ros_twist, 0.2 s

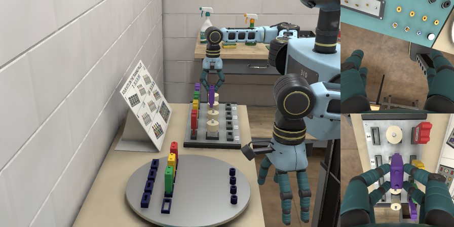R 250 -512 210, 2 6 -100, 96 -27 0, 18, tips 19 -18 130, 19 17 130, -19 16 131, -19 -18 130. L 358 442 338, 0 0 -100, 0 -100 0, 112, tips 19 66 131, 19 -66 131, -19 -66 131, -19 66 131. Base. Camera 688 1088 843, -14 -90 -42, -99 16 -2

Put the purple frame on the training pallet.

right_twist: {linear: {x: -0.165, y: -0.227, z: -0.056}, angular: {x: 0.01, y: 0.01, z: 0.01}}
right_gripper: {position: 0.004}
right_thumb: {thumb_x: 0.000, thumb_y: 0.000, thumb_z: 0.000}
right_index: {index_x: 0.000, index_y: 0.000, index_z: 0.000}
right_middle: {middle_x: 0.000, middle_y: 0.000, middle_z: 0.000}
right_ring: {ring_x: 0.000, ring_y: 0.000, ring_z: 0.000}
left_twist: {linear: {x: -0.002, y: -0.001, z: 0.000}, angular: {x: 0.00, y: 0.00, z: 0.00}}
left_gripper: {position: 0.112}
left_thumb: {thumb_x: 0.000, thumb_y: 0.000, thumb_z: 0.000}
left_index: {index_x: 0.000, index_y: 0.000, index_z: 0.000}
left_middle: {middle_x: 0.000, middle_y: 0.000, middle_z: 0.000}
left_ring: {ring_x: 0.000, ring_y: 0.000, ring_z: 0.000}
cmd_vel: {linear: {x: 0.000, y: 0.000}, angular: {z: 0.00}}
